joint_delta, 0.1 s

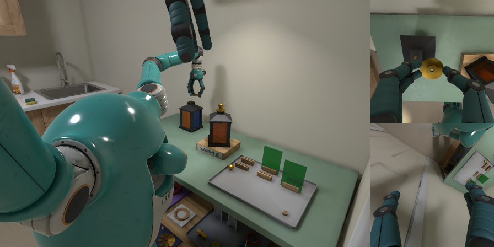R joints -6 146 82 87 -38 115 152, 237 -178 550, 25 0 -97, 0 100 0, 126, tips 0 -75 146, 12 74 147, -12 74 147. L joints 104 132 -97 68 -79 99 -79, 135 760 240, -1 1 -100, 81 -59 -1, 40, tips 0 29 146, 12 -28 147, -12 -28 147. Torso joints 477. Base. Camera 275 -481 561, -15 91 -38, 99 16 0

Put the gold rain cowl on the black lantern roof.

R499500499500499499499500 L490516484469505489463485t500492498i500506499m500506499
